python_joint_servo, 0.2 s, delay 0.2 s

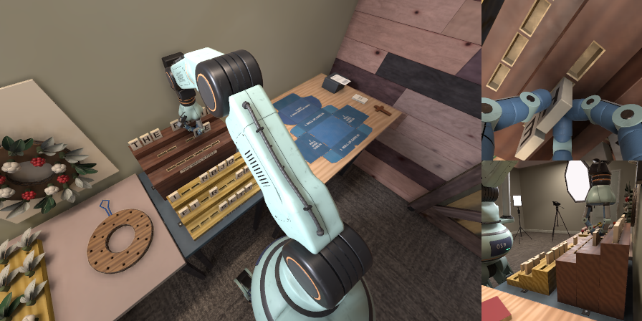R joints 5 46 66 -2 61 -11, 621 -62 206, 1 -4 -100, 99 12 0, 12, tips 0 -19 146, 6 8 142, -10 7 144. Torso joints 287. Base. Camera 29 164 790, 46 -37 -80, -63 -78 0
arm.servo_j([0.085, 0.800, 1.147, -0.028, 1.061, -0.189])
arm.gripper.move(0.012)
arm.move_thumb(0.000, -0.019, 0.146)
arm.move_index(0.006, 0.008, 0.142)
arm.move_middle(-0.010, 0.007, 0.144)
torso.move(0.287)
base.move(0.000, 0.000, 0.000)

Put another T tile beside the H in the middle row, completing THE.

arm.servo_j([0.085, 0.793, 1.146, -0.027, 1.067, -0.190])
arm.gripper.move(0.026)
arm.move_thumb(0.000, -0.024, 0.147)
arm.move_index(0.018, 0.012, 0.146)
arm.move_middle(-0.020, 0.012, 0.146)
